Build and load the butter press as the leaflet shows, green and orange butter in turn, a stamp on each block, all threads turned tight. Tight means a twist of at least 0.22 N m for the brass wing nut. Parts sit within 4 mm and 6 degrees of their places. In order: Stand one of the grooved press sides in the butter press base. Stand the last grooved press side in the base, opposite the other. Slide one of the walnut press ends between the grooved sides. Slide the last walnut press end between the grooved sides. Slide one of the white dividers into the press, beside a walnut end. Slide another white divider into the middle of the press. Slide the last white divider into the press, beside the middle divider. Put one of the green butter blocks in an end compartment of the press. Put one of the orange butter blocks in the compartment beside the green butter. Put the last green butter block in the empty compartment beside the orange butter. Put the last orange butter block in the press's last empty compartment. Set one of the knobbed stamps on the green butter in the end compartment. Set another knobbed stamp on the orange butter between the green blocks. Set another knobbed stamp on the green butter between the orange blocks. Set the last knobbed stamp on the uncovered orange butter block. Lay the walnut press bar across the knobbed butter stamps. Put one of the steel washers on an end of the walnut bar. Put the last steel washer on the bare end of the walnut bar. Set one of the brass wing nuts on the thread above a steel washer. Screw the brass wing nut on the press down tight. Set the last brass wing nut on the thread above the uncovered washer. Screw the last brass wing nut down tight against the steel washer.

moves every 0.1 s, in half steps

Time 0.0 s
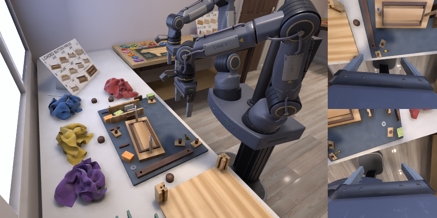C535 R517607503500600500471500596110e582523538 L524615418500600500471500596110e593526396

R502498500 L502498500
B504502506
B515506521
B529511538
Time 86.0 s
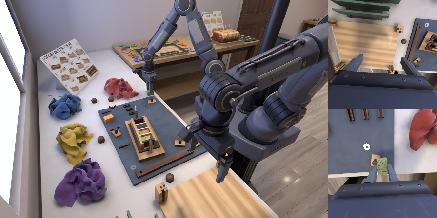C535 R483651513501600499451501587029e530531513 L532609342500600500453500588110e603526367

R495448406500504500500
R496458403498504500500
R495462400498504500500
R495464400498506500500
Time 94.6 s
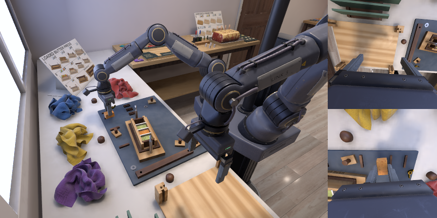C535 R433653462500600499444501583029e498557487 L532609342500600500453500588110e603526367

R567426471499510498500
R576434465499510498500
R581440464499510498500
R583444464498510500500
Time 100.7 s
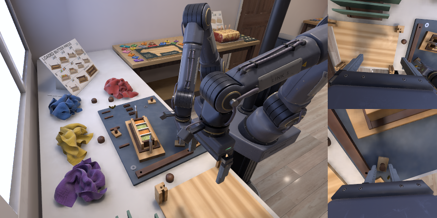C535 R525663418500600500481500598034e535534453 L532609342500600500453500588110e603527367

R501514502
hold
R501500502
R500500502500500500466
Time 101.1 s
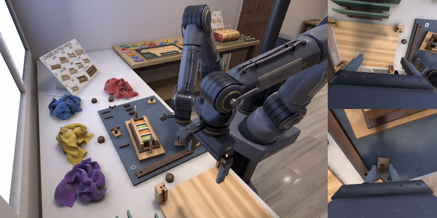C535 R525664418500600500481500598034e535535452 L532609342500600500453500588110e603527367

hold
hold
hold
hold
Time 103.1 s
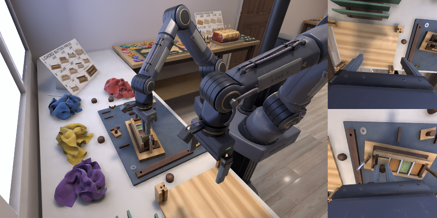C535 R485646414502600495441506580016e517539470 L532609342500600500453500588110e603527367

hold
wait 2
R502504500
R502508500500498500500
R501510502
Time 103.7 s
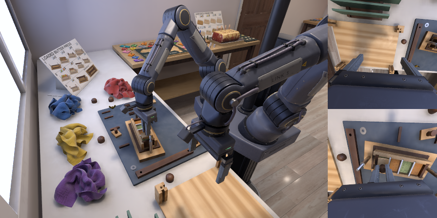C535 R485647414502600495441505580016e517539469 L532609342500600500453500588110e603527367

R501506502
R501504504501500502500
R501504502505500503500
R502506499507500504500
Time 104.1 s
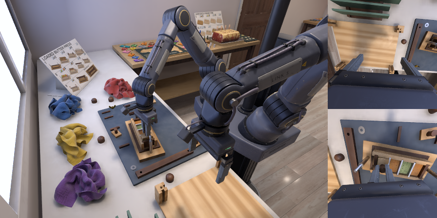C535 R486648415501600497440503580016e517540468 L532609342500600500453500588110e603527367

R500508498505500503500
R501508502
R501506502
hold
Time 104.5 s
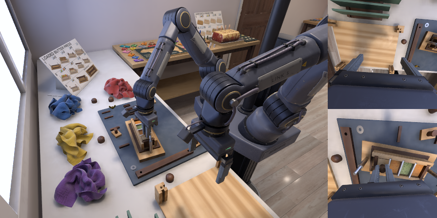C535 R486650414500600499440500580016e517540465 L532609342500600500453500588110e603527367

hold
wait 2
R502500500500500500510
R502500500500500500508
hold
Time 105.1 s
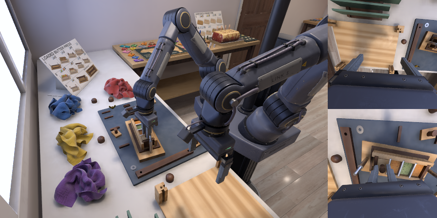C535 R486650414500600500440500580026e517541465 L532609342500600500453500588110e603527367

hold
R501488502
R501468502
R488458509500504500500
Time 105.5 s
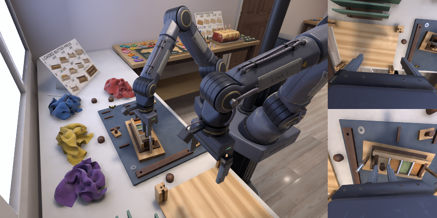C535 R485646414500600499440500580024e518539466 L532609342500600500453500588110e603527367

R457464525500514500500
R431482539500522500510
R417506546500526500500
R412524549500528500500
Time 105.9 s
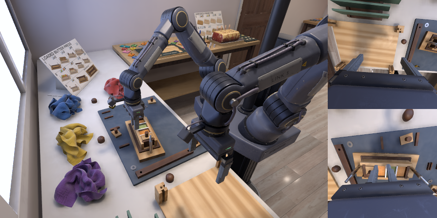C535 R470644423500600500455500589026e515540470 L532609342500600500453500588110e603527367

R410532551500528500500
R415534548500528500500
R418536544500526500500
R427538540501524502500
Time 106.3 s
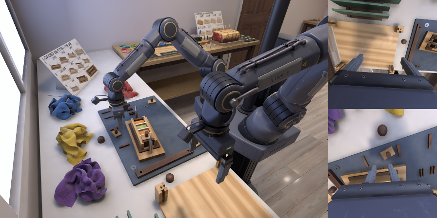C535 R451652433501600500474500597034e506550471 L532609342500600500453500588110e603527367

R450532529501518502500
R475522517500510502500
R492510506
hold
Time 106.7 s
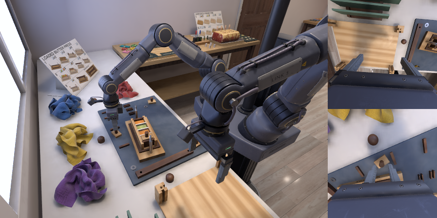C535 R445657436500600500481500598034e501555471 L532609342500600500453500588110e603526367

R502498500500500500500
R502498500
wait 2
R500516498
R500532498
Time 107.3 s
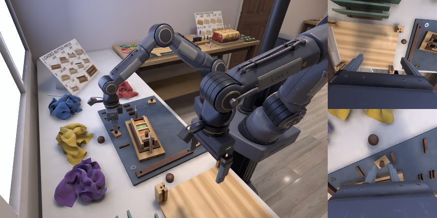C535 R445658435500600500481500598034e501556470 L532609342500600500453500588110e603526367

R500536500
R500526500500500502466
R502514500
R501504502500500500500
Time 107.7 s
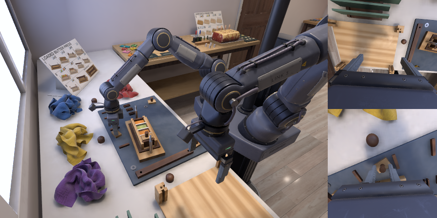C535 R445664435500600500481500598034e499559469 L532609342500600500453500588110e603526367

hold
R502498500
hold
R502496500
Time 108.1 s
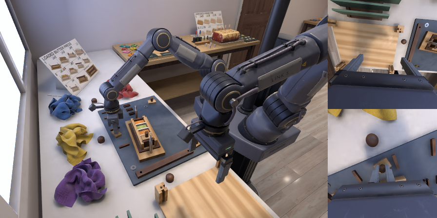C535 R445664435500600500481500598016e499560469 L532609342500600500453500588110e603526367

R502482500500494500500
R504464501500484500500
R511444498498466501500
R522434495498452501500
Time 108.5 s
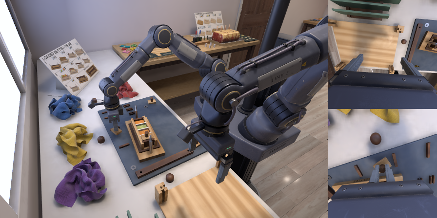C535 R446657435499600500467500595016e501555472 L532609342500600500453500588110e603526367

R538434488498446501500
R553444484498444500500
R566460481498444500500
R575474479498442500500e523470524
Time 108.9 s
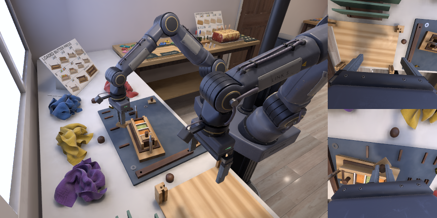C535 R457645431499600497431501572016e508546477 L532609342500600500453500588110e603527367

R577486477498442500500
R577494477498444500500
R580498476498444500500
R575502479498448500500
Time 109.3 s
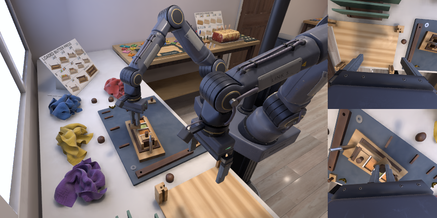C535 R474644426500600496407502536016e512541480 L532609342500600500453500588110e603527367

R553508486498462500500
R535512492498474500500
R515508497499488498500
hold
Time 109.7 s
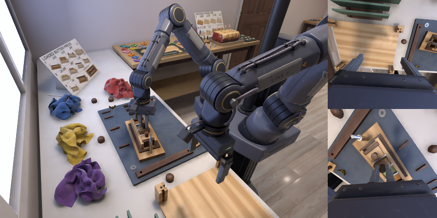C535 R482646424502600495401503516016e513540481 L532609342500600500453500588110e603527367

R502498500500500500500
hold
hold
R501504502
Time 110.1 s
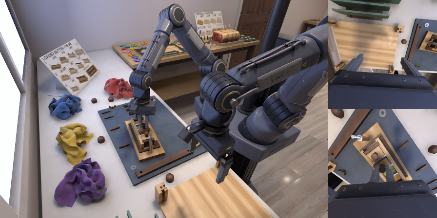C535 R482646423502600495401503516016e513540480 L532609342500600500453500588110e603527367

R501508502
R501510502501500502500
R501508502
R501506502502500500500
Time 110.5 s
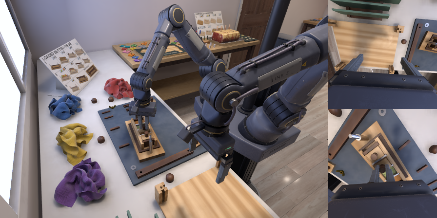C535 R482648424501600496401502515016e512541480 L532609342500600500453500588110e603527367

R501504502506500501500
R502504500507500504500
R502506499505500503500
R502510499
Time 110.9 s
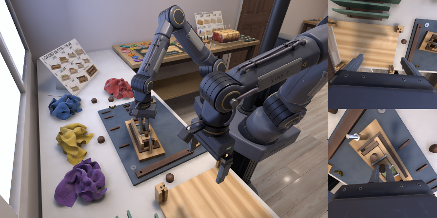C535 R482649424500600500401499515016e512541477 L532609342500600500453500588110e603527367

hold
R500502502
hold
hold
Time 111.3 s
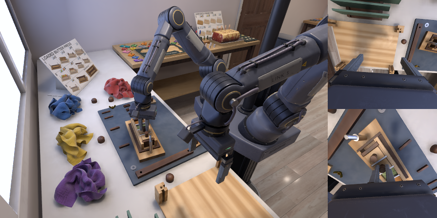C535 R482650423500600500401500516016e512542476 L532609342500600500453500588110e603527367

R501500502500500500510
R501500502500500500508
hold
hold
R502498500
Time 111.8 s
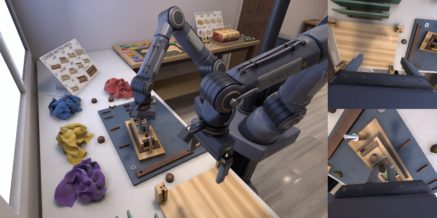C535 R482650424500600500401500516024e512542476 L532609342500600500453500588110e603527367

R502482500
R504466501
R525458500500490500500
R552460496500478500510
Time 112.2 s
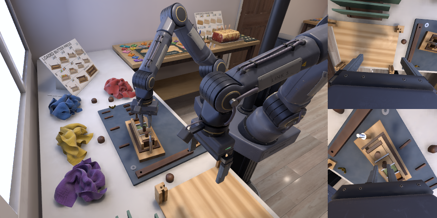C535 R486643423500600500401500510024e515539478 L532609342500600500453500588110e603527367

R576478493500470500500
R590500495500468500500
R594514494500468500500
R596520494500466500500
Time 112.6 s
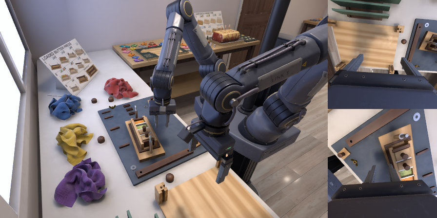C535 R505644422499600500401499486034e520534479 L532609342500600500453500588110e603527367

R598522493500466500500
R596522494500466500500
R598522494500464498500
R594522494499466498500
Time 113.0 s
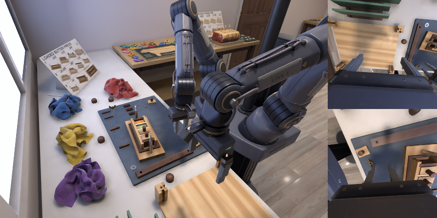C535 R526649420499600500408500460034e524533474 L532609342500600500453500588110e603527367

R592526493499468498500
R590528495500468500500
R566526497500476500500
R543522500500482500500
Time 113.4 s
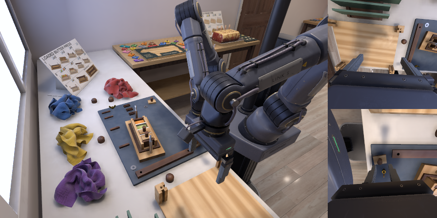C535 R543655418499600500419500442034e528534464 L532609342500600500453500588110e603527367

R523514499
hold
hold
hold
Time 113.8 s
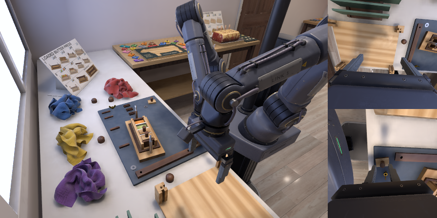C535 R544656418499600500420500440034e529534461 L532609342500600500453500588110e603527367

hold
R501516504500498498500
R501534504
R499536504
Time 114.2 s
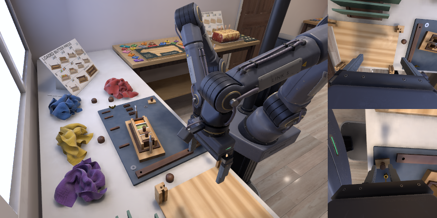C535 R544661419500600500421501439034e527536458 L532609342500600500453500588110e603527367

R500528502
R501516502
R501504502498500501500
hold
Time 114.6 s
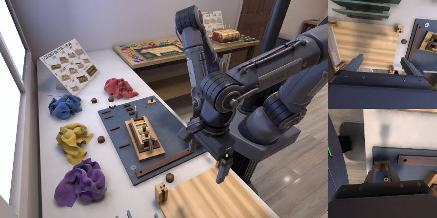C535 R544664419500600500421500439034e528538454 L532609342500600500453500588110e603527367

R501498502500500500466
hold
R500500500
hold
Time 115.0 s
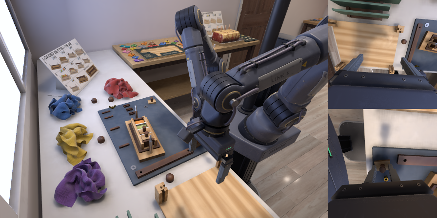C535 R544664419500600500421500439032e528538454 L532609342500600500453500588110e603527367

hold
hold
hold
hold
R500496502
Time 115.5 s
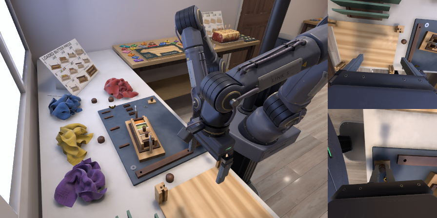C535 R544664419500600500421500439016e528538454 L532609342500600500453500588110e603527367

R495480503
R484462506498504500500
R456452514498508500500
R426448517498510500500
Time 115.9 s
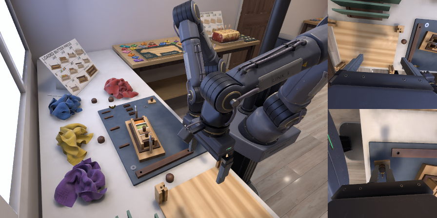C535 R537656420500600499418500442016e526535464 L532609342500600500453500588110e603527367

R409450521499510498500
R404456523499510498500
R402462524500512500500
R404464523500512500500
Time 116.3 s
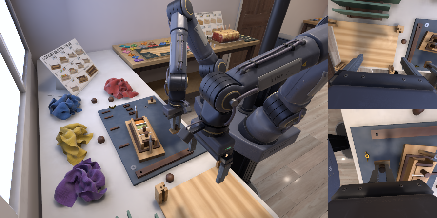C535 R516647425502600498414500449016e521533481 L532609342500600500453500588110e603527367

R404464523498510500500
R402464522498510501500
R400466524498512501500
R404474523498512500500
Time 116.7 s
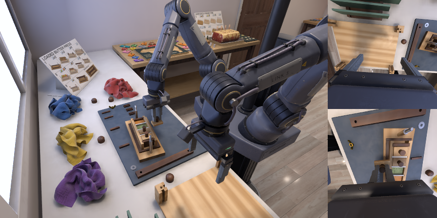C535 R494639430502600496410500457016e519534490 L532609342500600500453500588110e603527367

R404494523498510500500
R413518519500510500500
R446534512500508500500
R478538507500506502500
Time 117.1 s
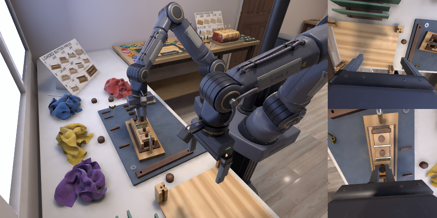C535 R479644433503600496407501463016e512540490 L532609342500600500453500588110e603527367

R495524503
hold
hold
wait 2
R502502500
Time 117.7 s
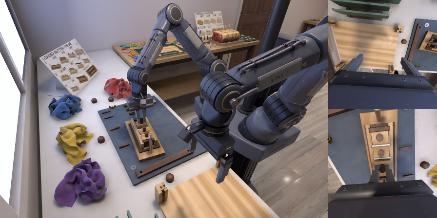C535 R478646433502600495407500463016e511541489 L532609342500600500453500588110e603527367

R502508500
R504510501
R501508502
R501504504502500500500
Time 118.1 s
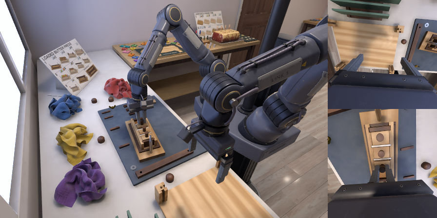C535 R478648433502600495407500463016e510542489 L532609342500600500453500588110e603527367

R500504502505500503500
R500506498509500504500
R502508499
R504508501
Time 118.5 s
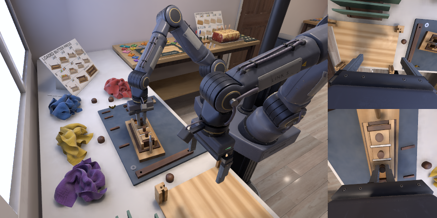C535 R478649433500600500407500463016e510542486 L532609342500600500453500588110e603527367

R503504503
R501502502
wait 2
R502500500500500500510
R502500500500500500508
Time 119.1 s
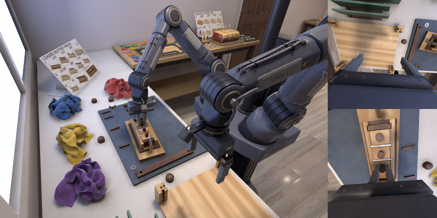C535 R478650433500600500407500463016e510542486 L532609342500600500453500588110e603527367

hold
hold
R502496500
R501480502
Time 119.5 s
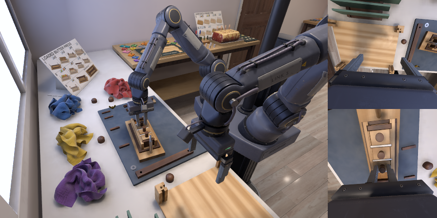C535 R479650433500600500407500463024e510542486 L532609342500600500453500588110e603527367

R501462504500502502500
R503456530500514502500
R508458560500530500510
R511474585500540498500
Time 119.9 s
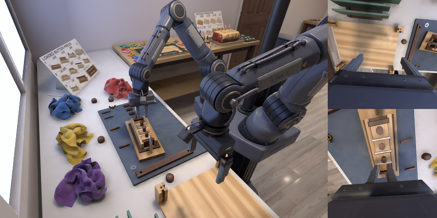C535 R479642440499600500403499474024e516537492 L532609342500600500453500588110e603527367

R512498597500540500500
R511510601500542500500
R513512602500542500500
R513514602500542500500
